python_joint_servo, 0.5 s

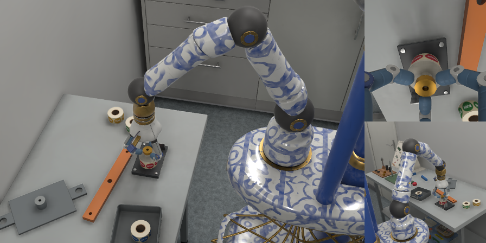R joints -17 22 -2 111 1 47 53, 468 111 60, 0 0 -100, 77 -63 0, 33, tips 0 -25 132, 21 12 132, -22 12 133. Torso joints 497. Base. Camera 159 975 1152, 16 -67 -73, -98 -21 -1
arm.servo_j([-0.291, 0.388, -0.034, 1.933, 0.022, 0.822, 0.932])
arm.gripper.move(0.033)
arm.move_thumb(0.000, -0.025, 0.132)
arm.move_index(0.021, 0.012, 0.132)
arm.move_middle(-0.022, 0.012, 0.133)
torso.move(0.497)
base.move(0.000, 0.000, 0.000)

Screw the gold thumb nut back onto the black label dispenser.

arm.servo_j([-0.100, 0.395, 0.197, 1.934, -0.097, 0.821, -0.078])
arm.gripper.move(0.034)
